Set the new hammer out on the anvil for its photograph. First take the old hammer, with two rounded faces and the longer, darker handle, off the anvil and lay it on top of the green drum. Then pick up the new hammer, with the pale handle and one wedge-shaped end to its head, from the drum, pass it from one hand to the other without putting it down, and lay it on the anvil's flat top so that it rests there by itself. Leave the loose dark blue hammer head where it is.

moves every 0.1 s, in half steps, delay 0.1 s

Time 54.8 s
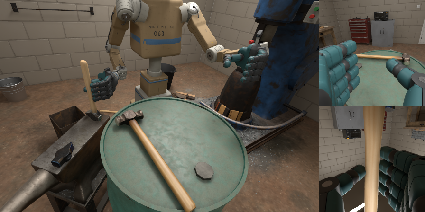C536 R419615433457502410590501457026t500474679i543525683m514525683r486525683l457525683e418594568 L586555403429508430430504571059t500544680i543459683m514459683r486459683l457459683e605577523

R498498498500498498500
R495500493503498495500
R491500485509500492500
R488498478515500491500
R482498469518500489500
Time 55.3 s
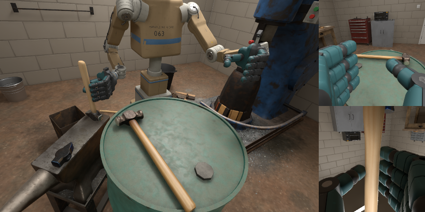C536 R418615431458506409591500458026t500474679i543525683m514525683r486525683l457525683e413593565 L587555404429508430430504571059t500544680i543459683m514459683r486459683l457459683e605577523

R479498463522500488500
R479500459524500488500
R479504459524500486500
R479506459526500485500t500521492i500486494r500488496l500488496
R478510457526502485500
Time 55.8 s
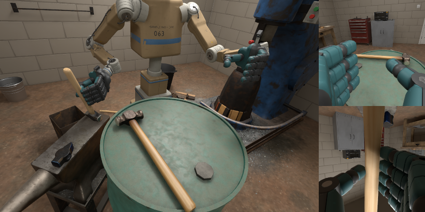C536 R413615420461530413591499458025t500474679i543525683m514525683r486525683l457525683e388584542 L586555403430508430430504571059t500544680i543459683m514459683r486459683l457459683e605577523

R476512457528502485500
R475514460528502485500
R475518460528502485500
R475522460530502483500
R475524460531502482500
